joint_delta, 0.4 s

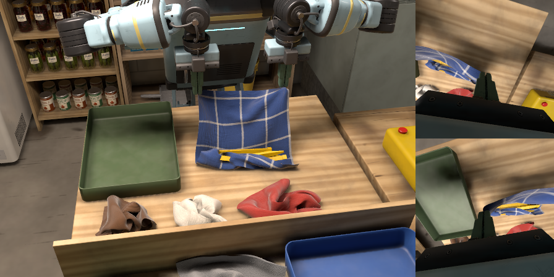R joints 136 29 -82 108 108 -101 82, 434 -98 202, 0 -1 -100, 0 100 -1, 2. L joints 135 36 -80 111 109 -103 78, 436 141 203, -1 0 -100, 0 100 0, 2. Torso joints 368. Base. Camera 1441 -201 832, -78 10 -62, 14 99 -1

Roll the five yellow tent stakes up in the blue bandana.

R494512503558505512544499 L494516504560507513543499 B500500500
